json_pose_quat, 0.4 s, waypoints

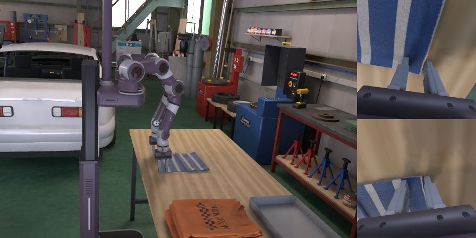R 272 -106 834, 6 0 -100, -100 1 -6, 31. L 276 138 834, 6 0 -100, -100 0 -6, 31. Base. Camera -103 -1874 1654, 24 93 -27, 97 -22 7
{"right": {"position": [0.272, -0.106, 0.834], "rotation": [0.021, -0.704, 0.710, -0.021], "gripper": 0.031}, "left": {"position": [0.276, 0.138, 0.834], "rotation": [0.024, -0.705, 0.708, -0.021], "gripper": 0.031}, "base": [0.000, 0.000, 0.000]}

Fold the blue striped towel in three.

{"right": {"position": [0.275, -0.106, 0.832], "rotation": [0.023, -0.704, 0.709, -0.025], "gripper": 0.025}, "left": {"position": [0.279, 0.138, 0.832], "rotation": [0.029, -0.702, 0.711, -0.025], "gripper": 0.026}}
